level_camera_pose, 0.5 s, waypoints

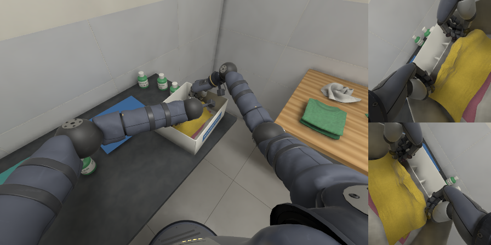R 66 529 593, -5 99 14, -98 -8 16, 0, tips 17 44 122, 21 58 125, 4 56 124, -12 54 122, -28 55 109. L -40 529 442, -14 99 0, 48 7 -87, 0, tips 16 -42 123, 21 -55 126, 4 -53 124, -12 -49 122, -28 -51 109. Base. Head -15 50. Camera 605, 0 77 64, 100 0 0
R517632398495599514402492516000t500500500i500500500m500500500r500500500l500500500 L490632361486599500548507413000t500500500i500500500m500500500r500500500l500500500 B500500500 E500500

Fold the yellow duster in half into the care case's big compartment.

R517631398494599514401492515019t499484502i500508500m500510501r500511499l500511501 L490631360485599501549508413018t499514501i500490499m500487501r500484500l500485500
